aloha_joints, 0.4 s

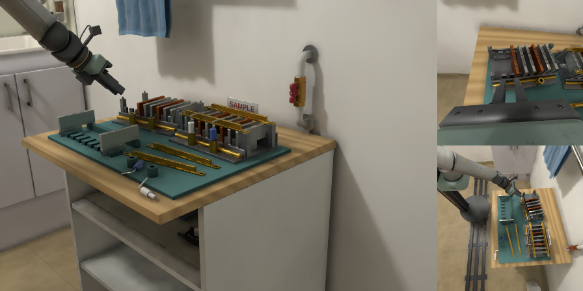R joints -107 -49 -123 120 -133 20 -101, 577 -221 115, 69 -7 -72, 8 -98 17, 17. Torso joints 455. Base. Camera -59 -1367 400, 62 71 -34, 75 -66 -2
[-1.859, -0.857, -2.147, 2.101, -2.329, 0.352, -1.768, 0.16, 0.455, 0.000, 0.000, 0.000]

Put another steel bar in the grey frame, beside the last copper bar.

[-1.521, -0.975, -1.944, 2.394, -2.555, 0.463, -1.629, 0.16, 0.456, 0.000, 0.000, 0.000]
